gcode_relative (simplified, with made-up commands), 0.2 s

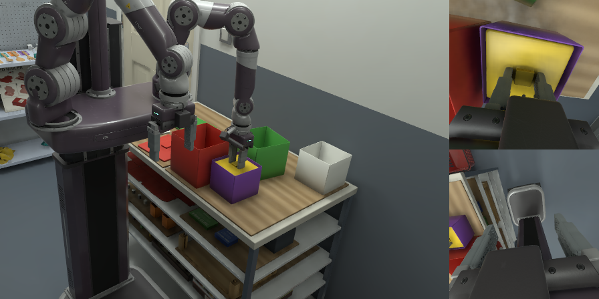R 349 -20 1138, 0 0 -100, 0 -100 0, 94. L 203 376 909, 0 0 -100, 100 -5 0, 38. Base. Camera 1075 -558 1619, -63 63 -46, 67 74 9

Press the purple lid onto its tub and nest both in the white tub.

T1 G91 G1 X0.1 Y0.4 Z0.0
T2 G91 G1 X0.5 Y-0.2 Z1.3
